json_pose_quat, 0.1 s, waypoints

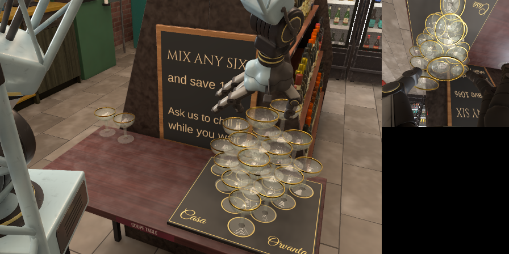R 473 -512 334, 39 -7 -92, 19 98 1, 107, tips 0 -69 176, 30 124 157, 0 61 178, -30 123 158. Base. Camera -348 -346 721, 88 3 -48, 4 -100 2
{"arm": {"position": [0.473, -0.512, 0.334], "rotation": [0.202, 0.093, 0.975, -0.015], "gripper": 0.107, "thumb": [0.000, -0.069, 0.176], "index": [0.030, 0.124, 0.157], "middle": [0.000, 0.061, 0.178], "ring": [-0.030, 0.123, 0.158]}, "base": [0.000, 0.000, 0.000]}

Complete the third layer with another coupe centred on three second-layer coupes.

{"arm": {"position": [0.473, -0.512, 0.374], "rotation": [0.203, 0.094, 0.975, -0.016], "gripper": 0.100, "thumb": [0.000, -0.066, 0.176], "index": [0.030, 0.122, 0.159], "middle": [0.000, 0.053, 0.178], "ring": [-0.030, 0.122, 0.159]}, "base": [0.001, 0.000, -0.001]}
